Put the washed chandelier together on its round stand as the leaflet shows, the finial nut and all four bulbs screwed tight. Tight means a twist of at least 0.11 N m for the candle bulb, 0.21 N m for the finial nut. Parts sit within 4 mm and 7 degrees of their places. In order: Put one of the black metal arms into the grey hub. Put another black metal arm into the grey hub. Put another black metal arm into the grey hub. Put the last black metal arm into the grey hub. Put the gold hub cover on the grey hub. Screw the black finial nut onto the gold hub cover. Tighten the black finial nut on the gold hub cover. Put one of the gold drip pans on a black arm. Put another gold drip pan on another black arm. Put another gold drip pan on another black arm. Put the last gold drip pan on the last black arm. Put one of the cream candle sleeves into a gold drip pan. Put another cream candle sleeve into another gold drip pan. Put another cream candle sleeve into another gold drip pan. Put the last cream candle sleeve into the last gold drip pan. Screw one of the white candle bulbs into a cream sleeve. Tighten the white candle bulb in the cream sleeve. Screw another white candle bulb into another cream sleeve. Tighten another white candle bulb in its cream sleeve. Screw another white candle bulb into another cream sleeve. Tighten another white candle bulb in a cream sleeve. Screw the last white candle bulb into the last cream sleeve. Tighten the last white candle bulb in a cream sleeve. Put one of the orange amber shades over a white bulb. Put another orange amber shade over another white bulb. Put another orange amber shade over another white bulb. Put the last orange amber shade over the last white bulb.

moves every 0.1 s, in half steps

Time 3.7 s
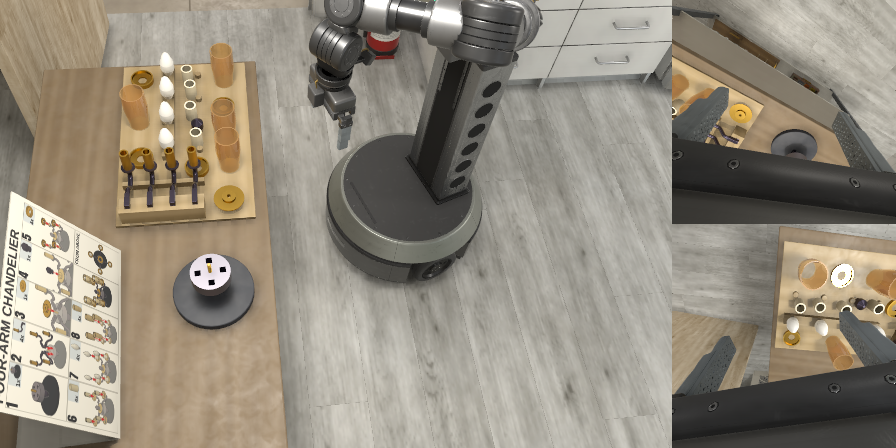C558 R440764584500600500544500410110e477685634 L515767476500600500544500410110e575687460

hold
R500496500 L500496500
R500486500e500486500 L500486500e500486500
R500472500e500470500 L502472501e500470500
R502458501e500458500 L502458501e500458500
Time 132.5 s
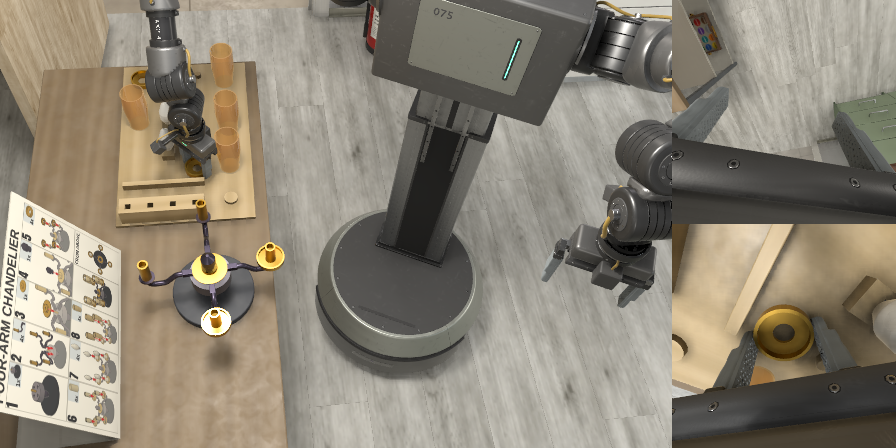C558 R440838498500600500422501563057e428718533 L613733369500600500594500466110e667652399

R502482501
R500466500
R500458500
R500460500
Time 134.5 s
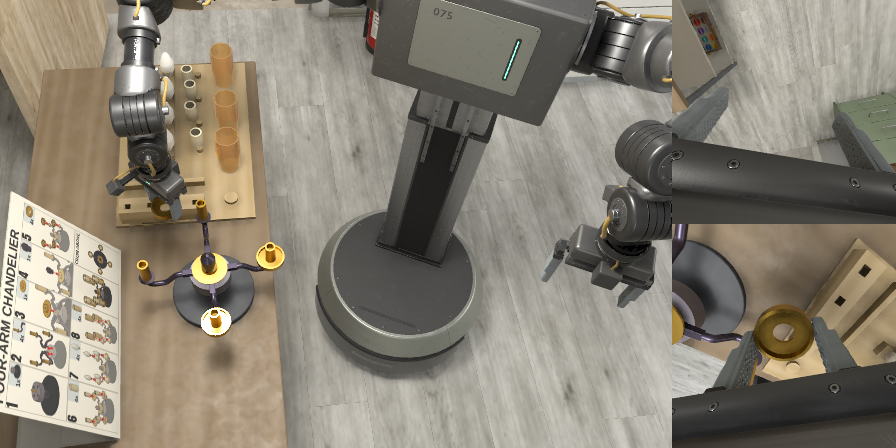C558 R431803444501600500422501563057e428710502 L613733369500600500594500466110e667652399

R484450399
R485450401e527466405 Le501502498
R486452399e535464404
R485452401e545456400
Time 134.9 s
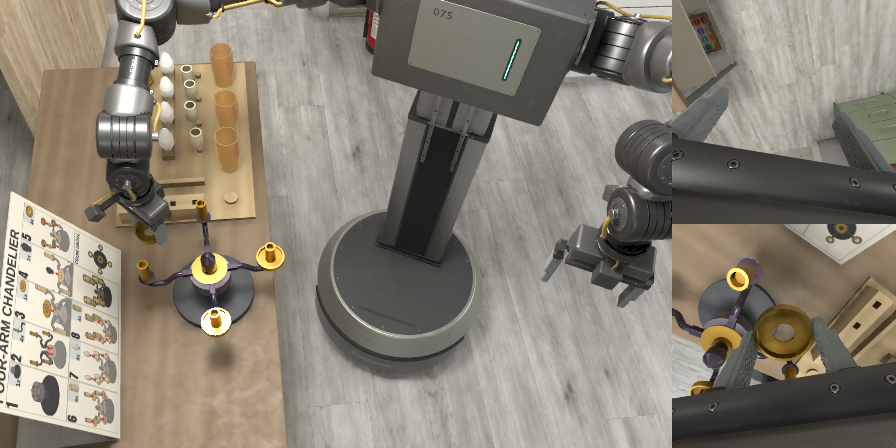C558 R428793423501600500422501563057e434703482 L613733369500600500594500466110e667653399

R486462410
R487478422
R493512453
R496532479
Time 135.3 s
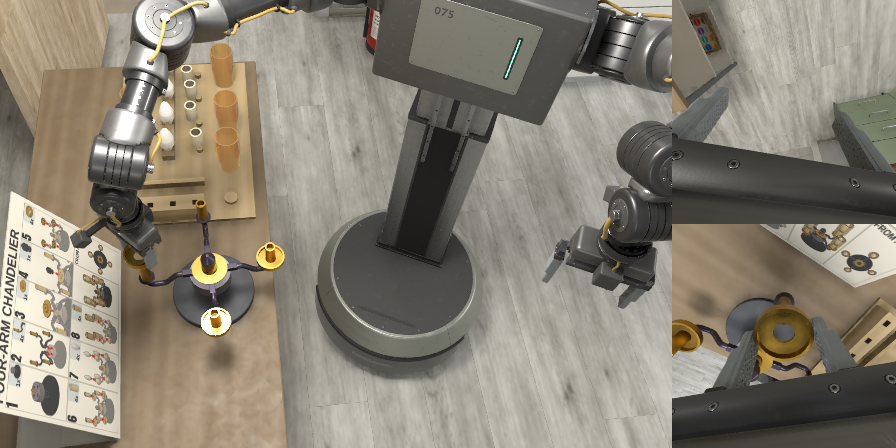C558 R426791409500600500422500563057e443701466 L614733368500600500594500466110e667652399

R497536497
R497526501
R499514502
R502510501
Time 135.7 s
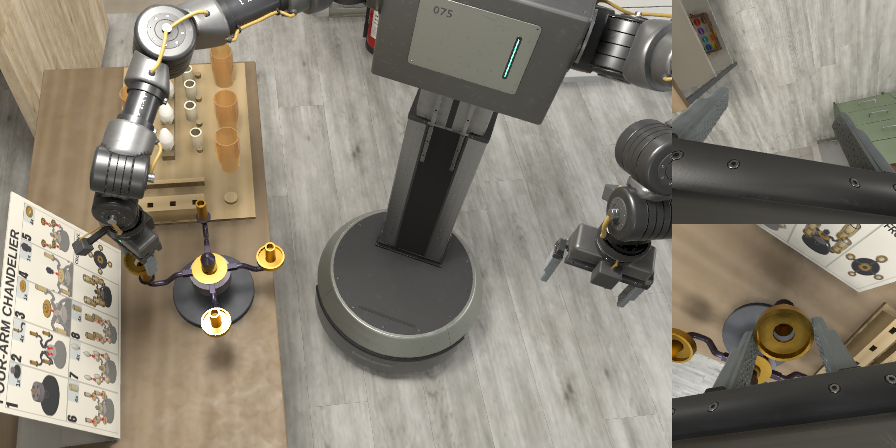C558 R426796409500600500422501562057e444704464 L613733369500600500594500466110e667652399

hold
R502502501
R500500500
hold
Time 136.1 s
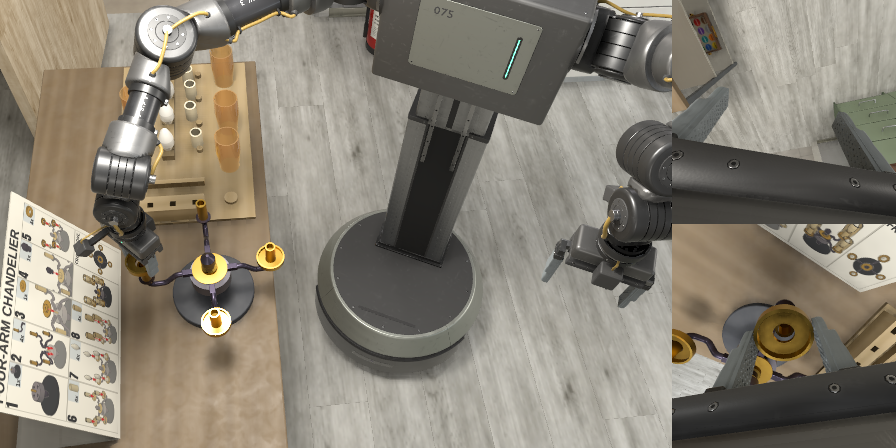C558 R426797409500600500422501563057e444705464 L613733368500600500594500466110e667652399

hold
hold
R502500501
R501504503
R501508503
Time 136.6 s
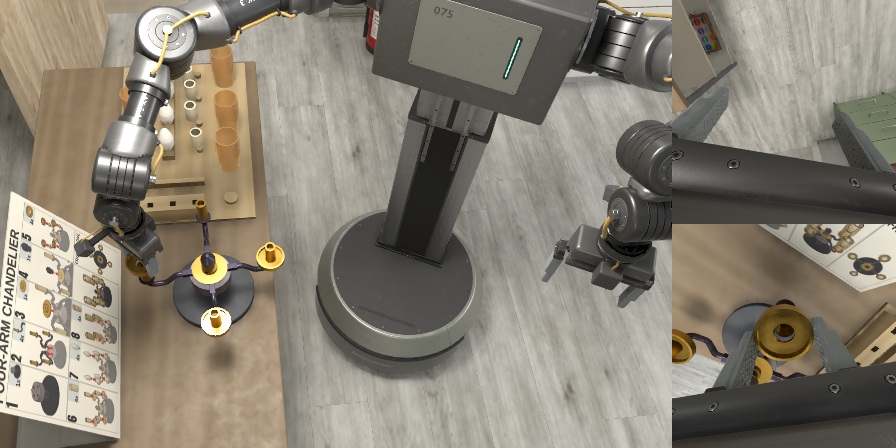C558 R426797409500600500422500563057e444705464 L613733368500600500594500466110e667652399

R501512503
R500512500
R500512500
R500510500
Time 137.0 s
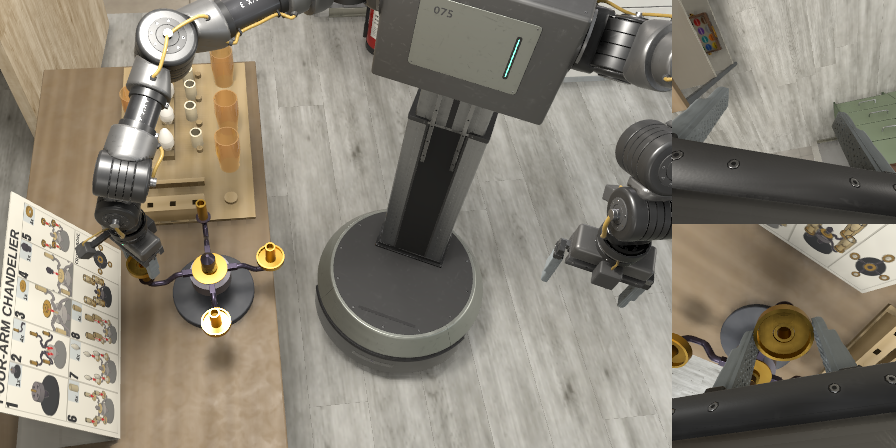C558 R426800410500600500422501562057e444707464 L613733369500600500594500466110e667652399

hold
hold
hold
hold
R500516500
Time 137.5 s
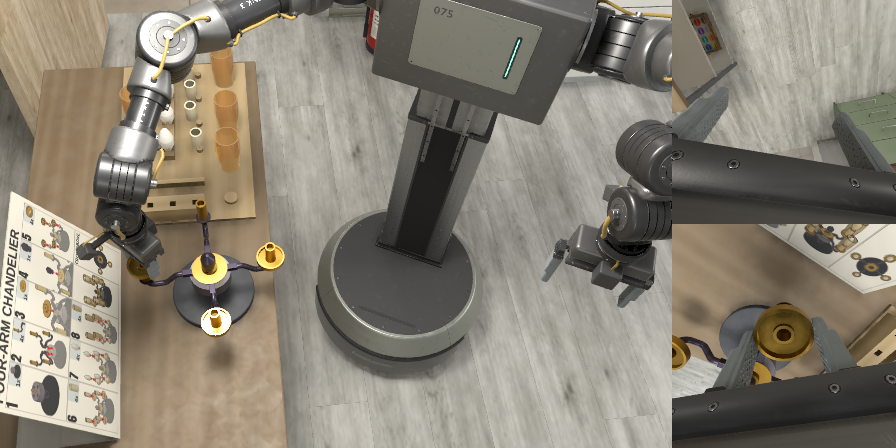C558 R426800410500600499422501563057e444707464 L613733369500600500594500466110e667652399

R500532500
R502542501
R500540500499500502500
R500536500
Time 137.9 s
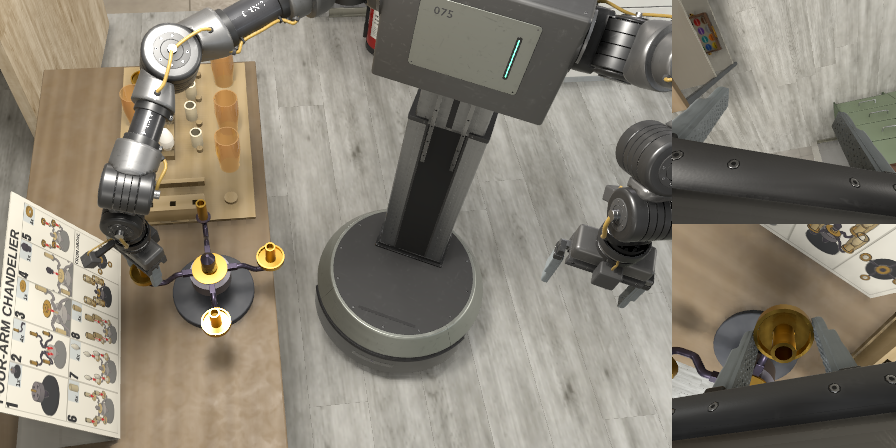C558 R426809410500600500422500563057e445712462 L613733368500600500594500466110e667652399

R500528500500500500515
R499514502
R500504500
hold
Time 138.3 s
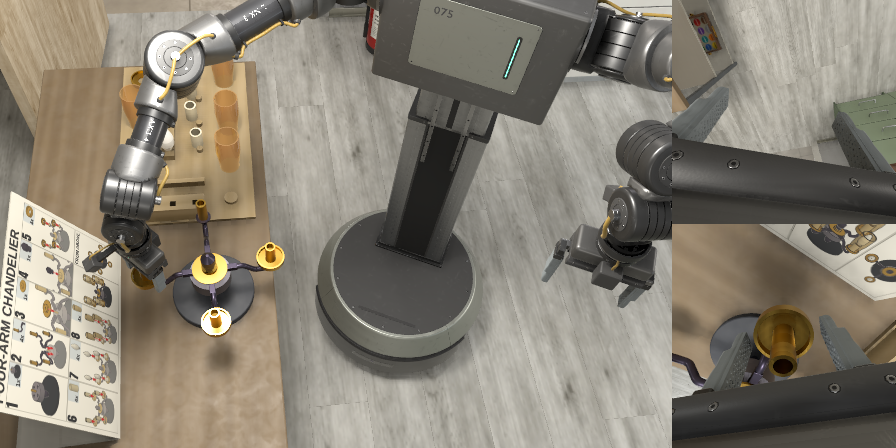C558 R426812410500600500422500563072e446715461 L613733368500600500594500466110e667652399

R502494501
R502472501
R500442500
R499412502
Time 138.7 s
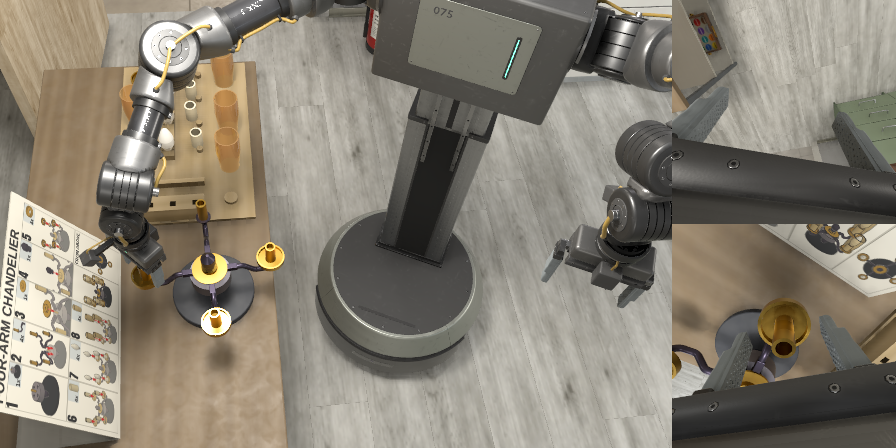C558 R426804409500600499422500563072e445711463 L613733368500600500594500466110e667652399

R500400511
R501414542
R499442574
R497480599
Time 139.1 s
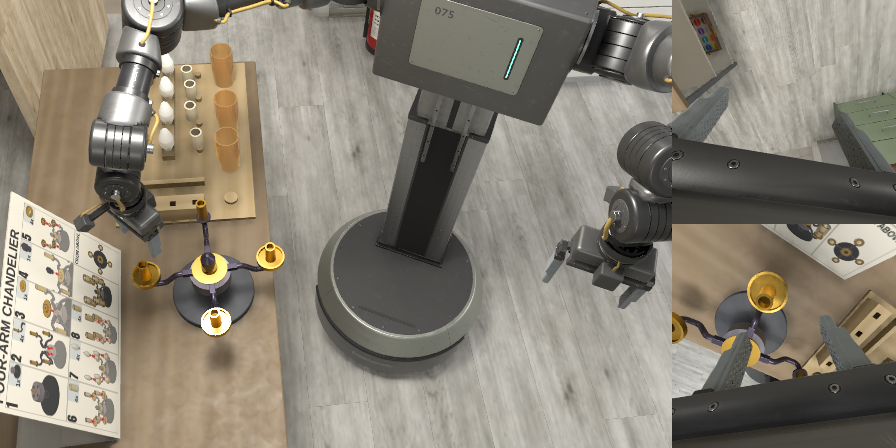C558 R426788420499600499422500563072e438700474 L614733368500600500594500466110e667652399

R496504610e454492607
R497518613
R496518610
R496518610
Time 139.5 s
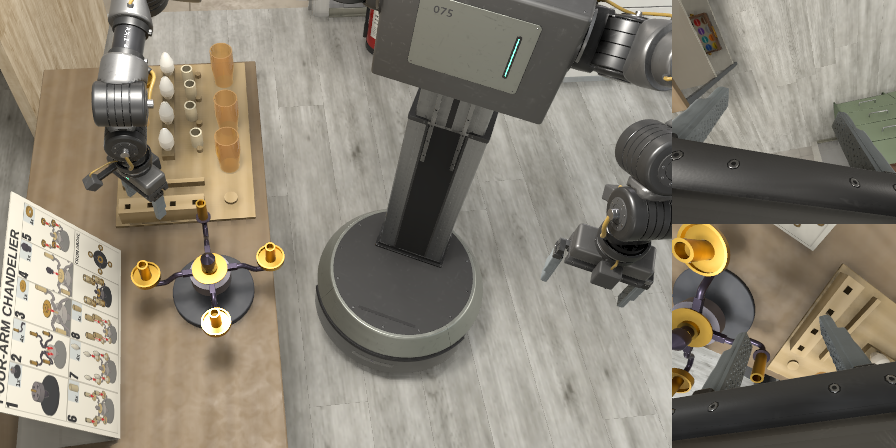C558 R425792443500600499422500563072e429700497 L613733369500600500594500466110e667652398

R495516609
R490516610
R487516611
R484518613
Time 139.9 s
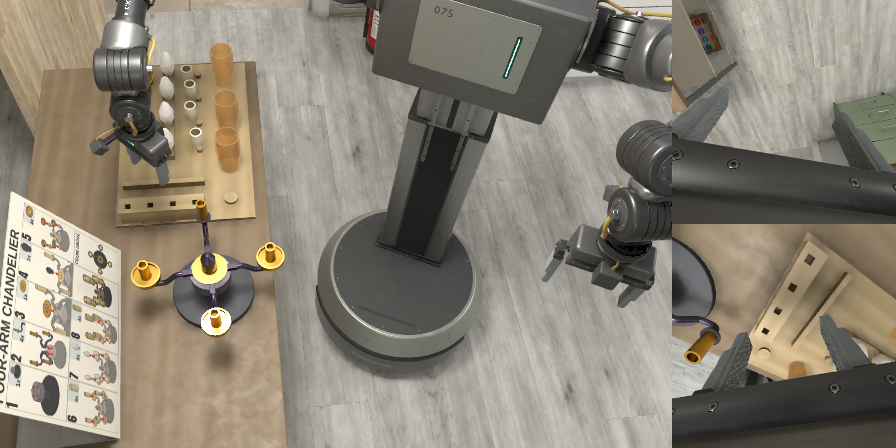C558 R423795465500600499422500562072e427703519 L613733369500600500594500466110e667652398

R484518609
R481518610
R482516608
R479516609e527522600
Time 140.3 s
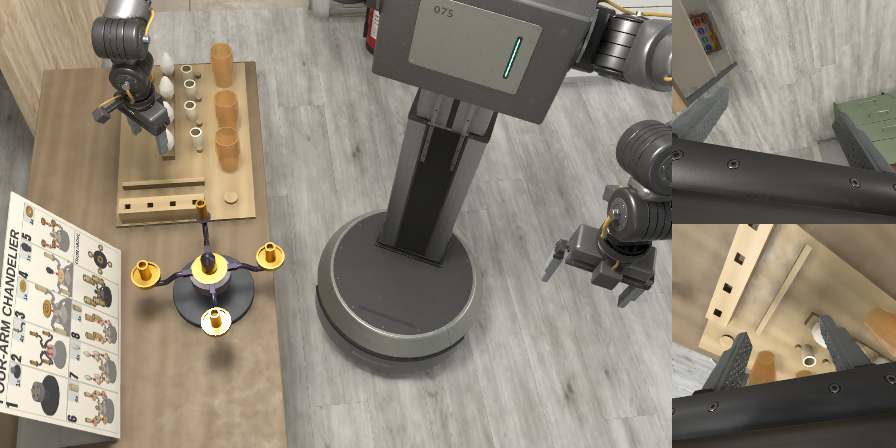C558 R419799488500600500422500563072e429707541 L613733369500600500594500466110e667652398

R479516609e533528596
R479518609e535522593
R480516607e534502581
R477516610502498501500
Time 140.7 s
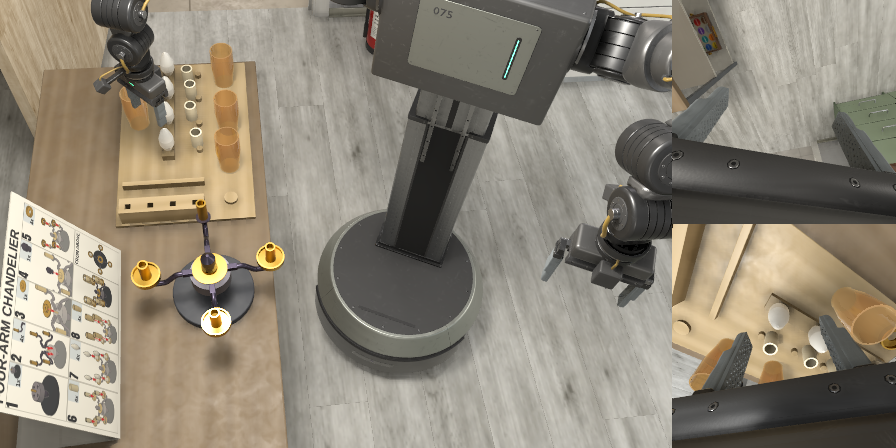C558 R415802511500600500422501562072e436710560 L613733369500600500594500466110e667652399

R475516609
R472516606
R469516607
R468516606e532500545
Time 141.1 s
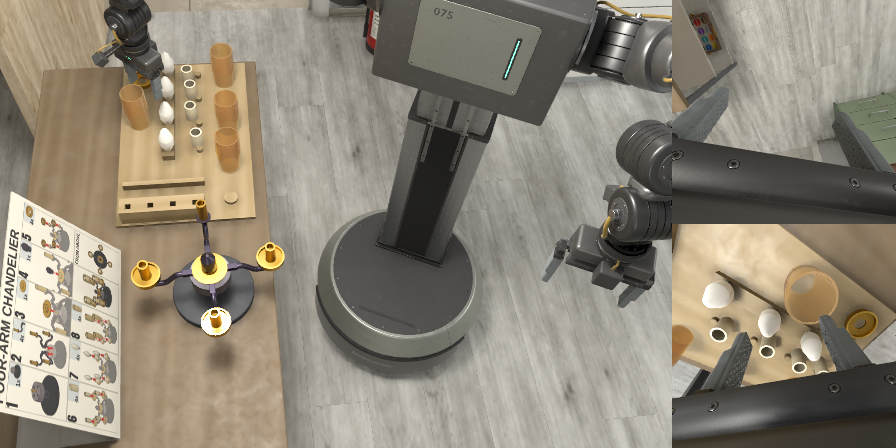C558 R409806533500600500421500562072e444709572 L613733369500600500594500466110e667652399

R466516605e529500537
R465516603e523498528
R463518602e512498517
R465526603e507508510
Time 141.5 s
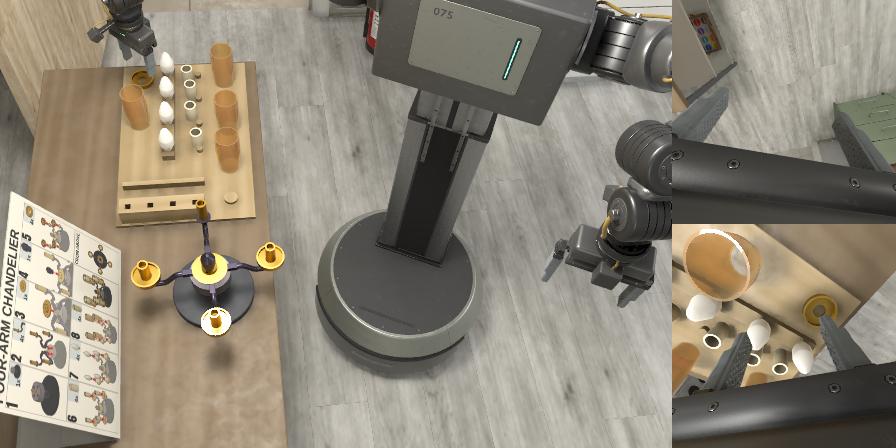C558 R401809555500600500421500562072e448709578 L613733369500600500594500466110e667653399

R465534592
R474564567
R484586541e484546473
R493576515e488546477
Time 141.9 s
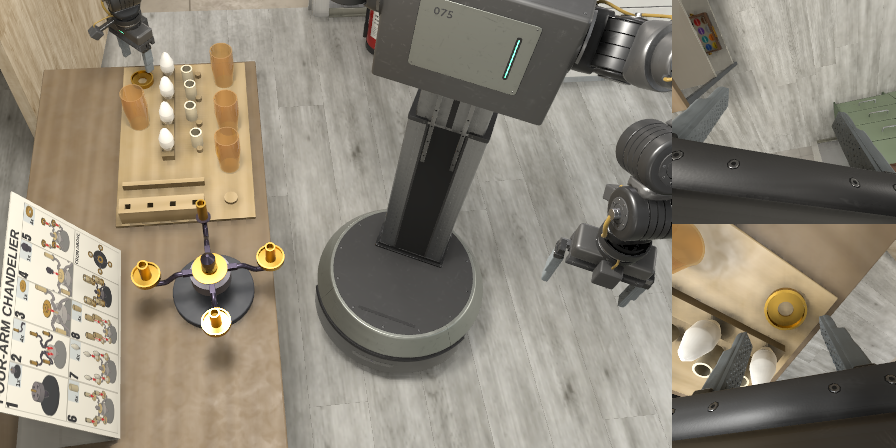C558 R397823567500600500421500562072e446714575 L613733369500600500594500466110e667652399

R493550506501500503500e502548490
R498534499e514562502
R505522498e515554507
hold
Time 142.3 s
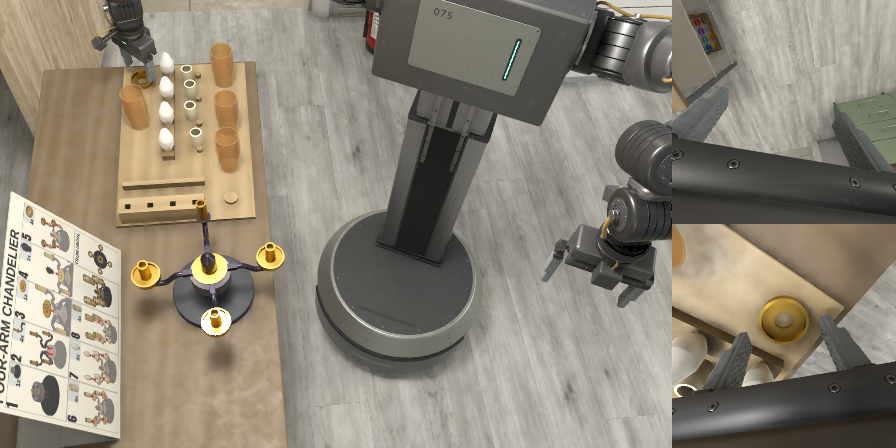C558 R397830567500600500421500562072e447726574 L613733369500600500594500466110e667653399

R500500500500500500500
hold
hold
R500518500e505530494
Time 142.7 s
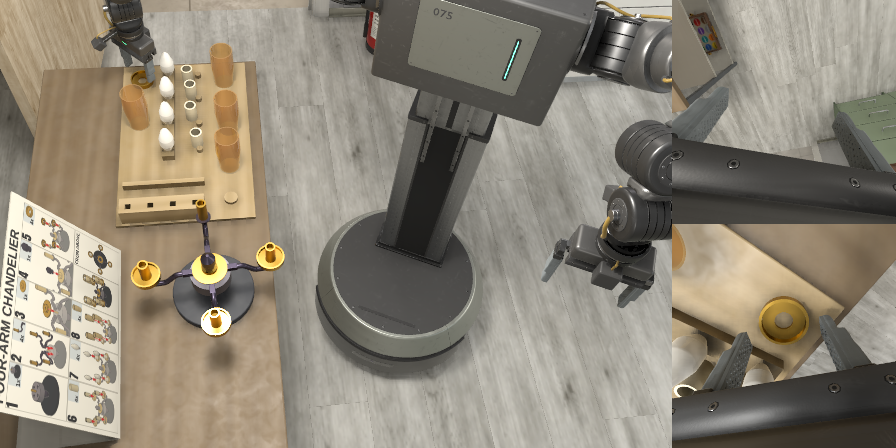C558 R396830567500600500421500562072e447726574 L613733368500600500594500466110e667652399

R500536500e512562488
R501542498e514570484
R503534499e508552486
R503520499e504526491
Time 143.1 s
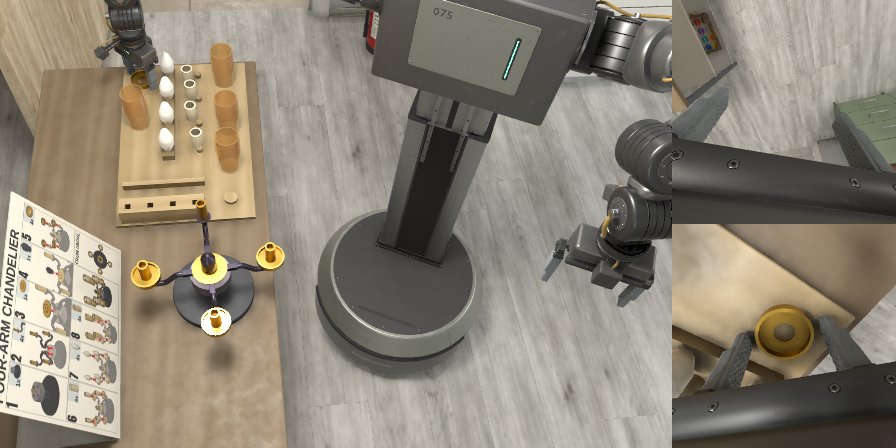C558 R397838567500600500421500562072e450738572 L613732369500600500594500466110e667652399

Re500510496
hold
R500500500500500500477
hold
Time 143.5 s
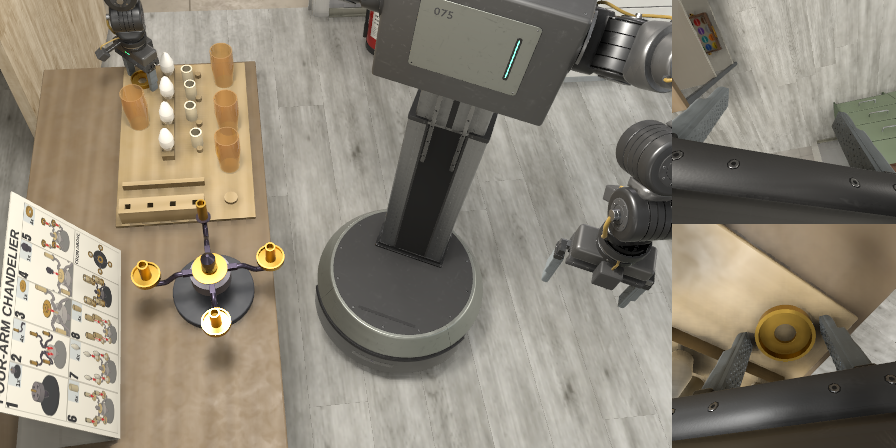C558 R397838567500600500421500562071e450739571 L613733369500600500594500466110e667652399

hold
hold
hold
hold
R500490500
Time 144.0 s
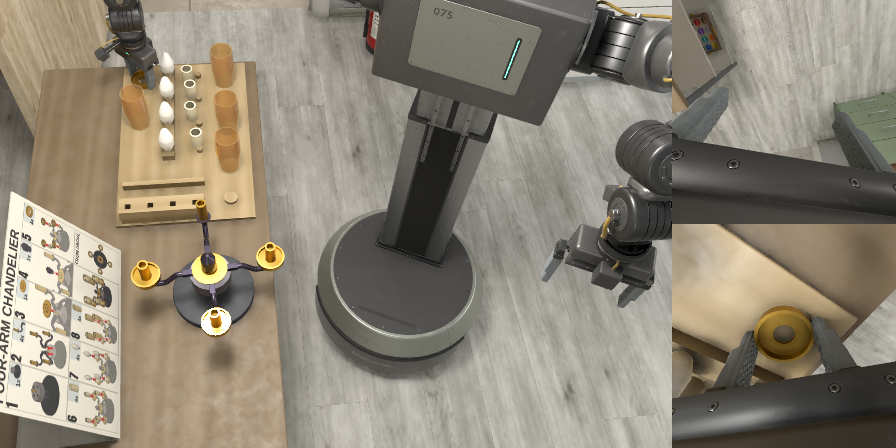C558 R397838567500600500421500562057e450739571 L613733369500600500594500466110e667652399

R500474500e509494515
R500462500e511492518
R502456501
R500464500
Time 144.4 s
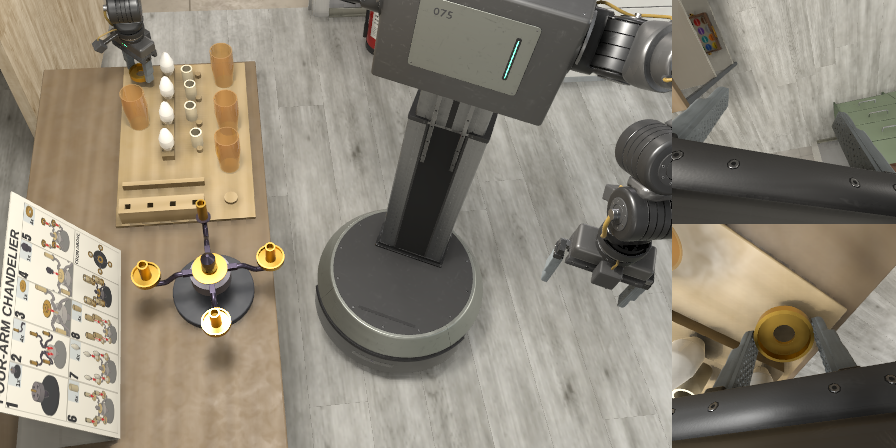C558 R397830567500600500421500562057e451737574 L613732369500600500594500466110e667652399

R500482500
hold
hold
R501470498
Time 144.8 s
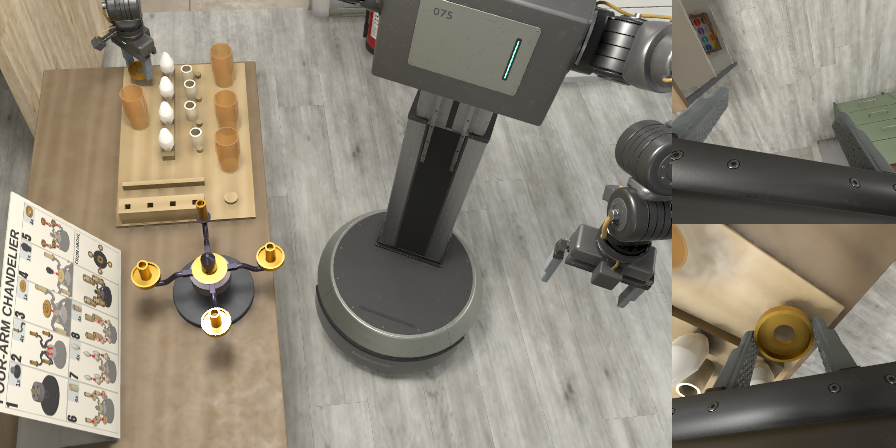C558 R397829567500600500421500562057e451736575 L613733369500600500594500466110e667652399

R503440497
R514414484e511448534
R526408468e512434536
R541422442e512432532
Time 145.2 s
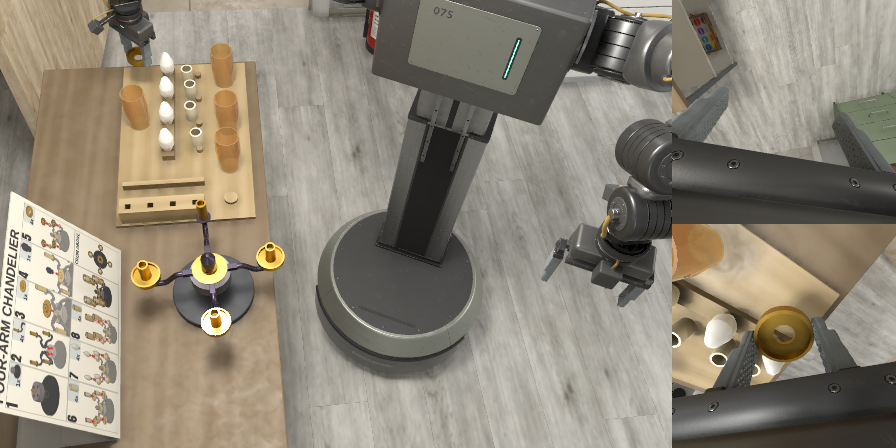C558 R400812563499600500421499562057e453726581 L613733369500600500594500466110e667652399

R557446422e507436523
R563466410e500440511
R566478407e485448493
R563484403e478452481
